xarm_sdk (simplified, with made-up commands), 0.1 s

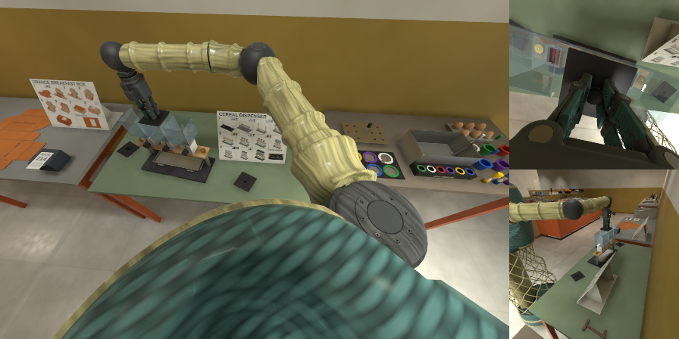R 893 -11 1128, 0 0 -100, -74 -68 -1, 19. Base. Head -34 57. Camera 108 -40 1635, 45 -30 -84, -56 -83 0
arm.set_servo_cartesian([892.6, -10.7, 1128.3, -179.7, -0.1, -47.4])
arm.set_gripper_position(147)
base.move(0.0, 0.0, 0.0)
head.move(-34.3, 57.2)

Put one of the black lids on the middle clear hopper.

arm.set_servo_cartesian([898.4, -11.2, 1128.0, -179.6, -0.1, -47.5])
arm.set_gripper_position(66)
head.move(-34.2, 57.2)
